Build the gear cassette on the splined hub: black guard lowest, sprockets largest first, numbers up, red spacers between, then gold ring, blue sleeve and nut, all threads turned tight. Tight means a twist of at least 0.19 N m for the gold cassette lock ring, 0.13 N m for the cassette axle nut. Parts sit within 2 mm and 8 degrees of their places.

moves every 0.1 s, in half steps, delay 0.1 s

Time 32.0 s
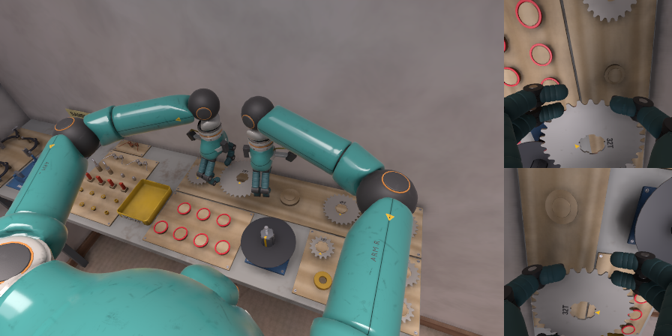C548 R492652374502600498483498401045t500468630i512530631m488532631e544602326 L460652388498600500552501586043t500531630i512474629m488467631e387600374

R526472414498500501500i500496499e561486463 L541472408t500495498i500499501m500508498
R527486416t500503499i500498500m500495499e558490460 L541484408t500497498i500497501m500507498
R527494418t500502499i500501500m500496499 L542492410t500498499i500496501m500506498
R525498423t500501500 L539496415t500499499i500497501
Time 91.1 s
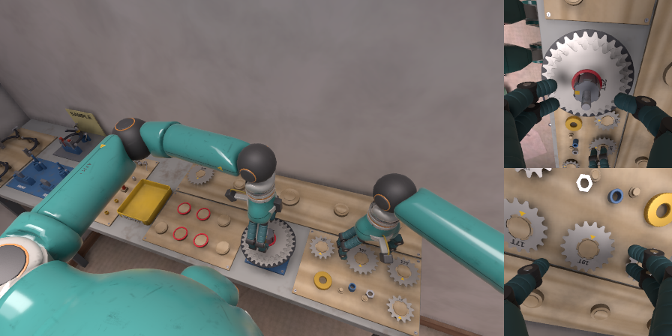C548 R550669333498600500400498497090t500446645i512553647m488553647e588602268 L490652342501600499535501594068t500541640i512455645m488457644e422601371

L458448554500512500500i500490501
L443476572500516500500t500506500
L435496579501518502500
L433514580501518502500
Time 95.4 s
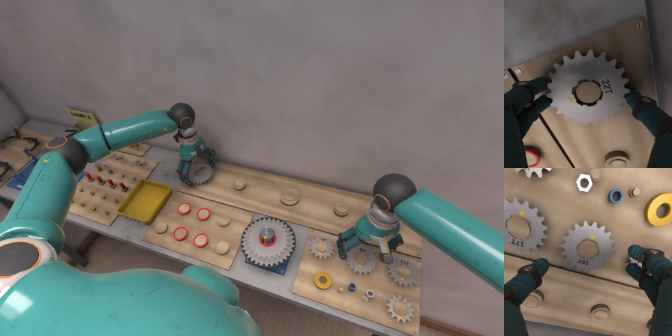C548 R550669333498600500400498497090t500446645i512553647m488553647e588602268 L434678412498600498568503573086t500552646i512448647m488450647e375611371

L524456472499500498500
L543452448497500499500
L554452433497500499500
L559454427497500497500
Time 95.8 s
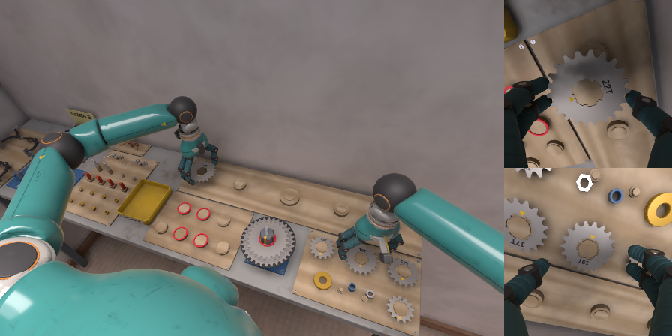C548 R550669333498600500400498497090t500446645i512553647m488553647e588602268 L441668404499600498568503573086t500552646i512449647m488450647e375608371

L560456425497500497500
L562456424497500497500
L560458425495500498500e535480508
L560456425
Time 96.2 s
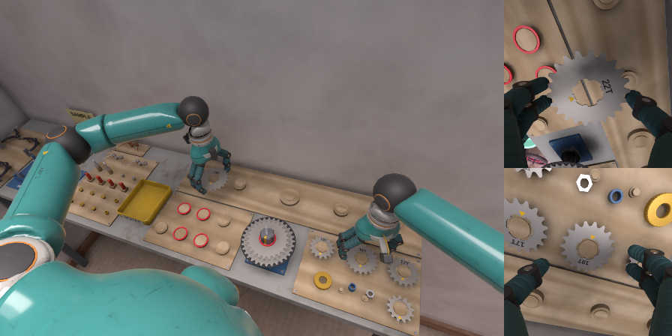C548 R550669333498600500400498497090t500446645i512553647m488553647e588602268 L454658388501600496568503573086t500552646i512449647m488450647e380605373

L560456425497502497500
L560458425
L560458427497500497500
L560458427497500497500
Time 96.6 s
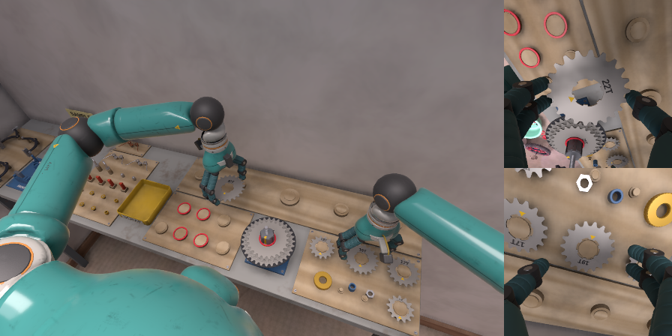C548 R550669333498600500400498497090t500446645i512553647m488553647e588602268 L467649371502600494569503573086t500552646i512449647m488450647e390600375

L563464422497500497500
L564474419497500497500
L564488419497500497500
L563502422
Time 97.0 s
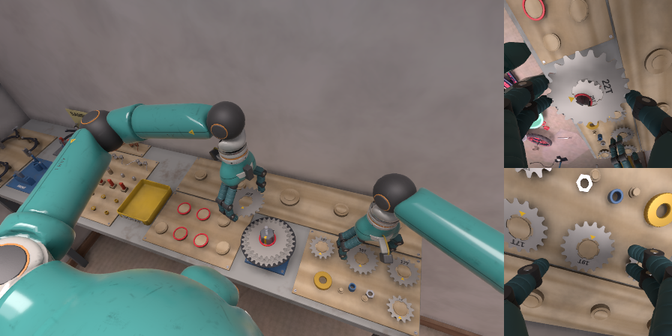C548 R550669333498600500400498497090t500446645i512553647m488553647e588602268 L481642354505600492569502573086t500552646i512449647m488450647e405597375

L550524439497500499500
L534542458
L516544479
L504534494
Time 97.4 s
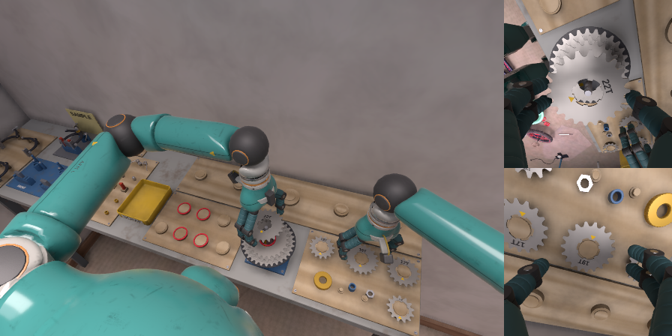C548 R550670333498600500400498497090t500446645i512553647m488553647e588602269 L491648342505599491569503573086t500552646i512449647m488450647e418599372

L500526500
L500520500
L500512500
hold
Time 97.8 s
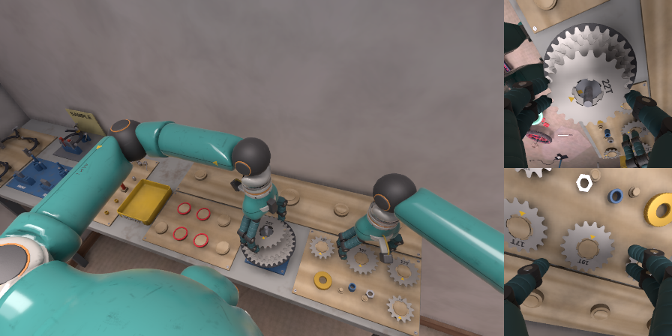C548 R550669333498600500400498497090t500446645i512553647m488553647e588602268 L491654342505599491569503573086t500552646i512449647m488450647e418603372

hold
hold
L501502502500502500500
L501506502500504500500
L501508502
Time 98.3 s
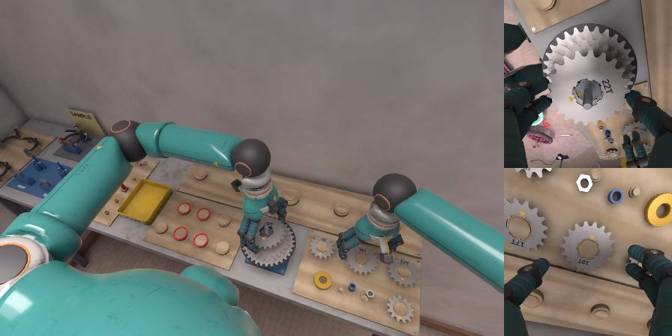C548 R550669333498600500400498497090t500446645i512553647m488553647e588602268 L491654342505599491569503572086t500552646i512449647m488450647e418603372

L500506500
L502504499
L503502497
L503502497509500507500
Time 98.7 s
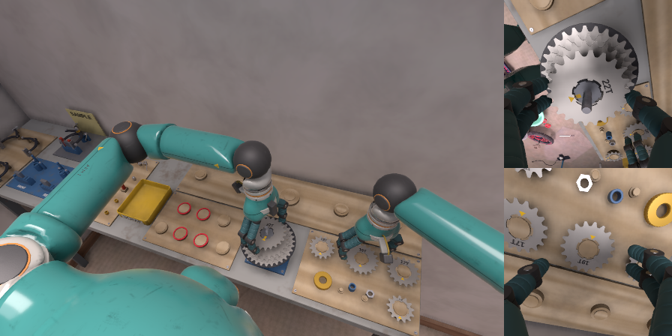C548 R550669333498600500400498497090t500446645i512553647m488553647e588602268 L491656342505599491570503571086t500552646i512449647m488450647e418604372

L501502497516500515500
L502504499510500511500
L500506500
L498510501
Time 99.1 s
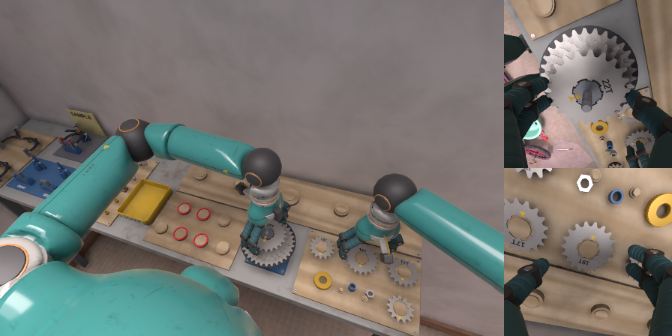C548 R550669333498600500400498497090t500446645i512553647m488553647e588602268 L491657341498600498570503572086t500552646i512449647m488450647e424602371

L498514501
L500514500
L500514500
hold
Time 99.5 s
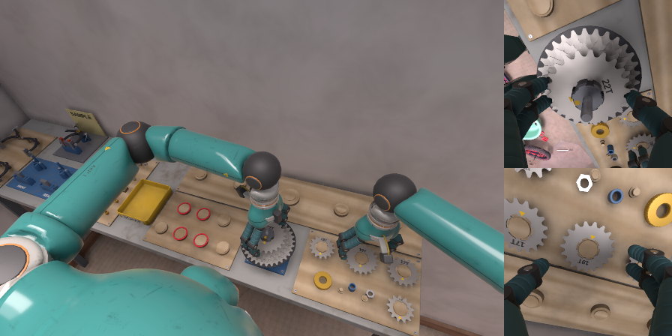C548 R550669333498600500400498497090t500446645i512553647m488553647e588602268 L491659342498600498570503571086t500552646i512449647m488450647e423603371

L500502500
hold
hold
Lt500497500i500502500m500502500
L500500500t500501500i500501500m500500501
